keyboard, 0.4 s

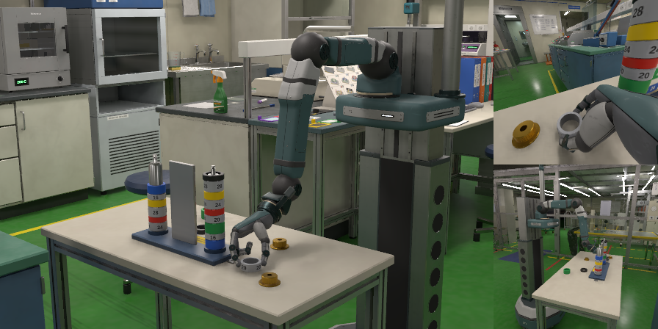R 0 571 1502, 7 71 -70, -100 0 -9, 29, tips 15 15 124, 15 74 125, 7 44 71. Base. Camera 593, 0 22 98, 100 1 0

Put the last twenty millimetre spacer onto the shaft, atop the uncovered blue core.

> d6 r60 w49 k1 e4 x15 middle 0 0 -4
